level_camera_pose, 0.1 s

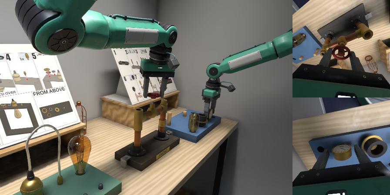R 327 352 1038, -1 100 0, -59 0 -81, 73. L 37 202 774, -7 98 19, -96 -2 -27, 50. Base. Camera 427, 1 27 96, 100 -5 0
R582588509499600500441500419073 L509551443493598519404498473050 B500500500

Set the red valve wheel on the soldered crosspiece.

R582590509499600501441500419073 L509550443493598519404498473040
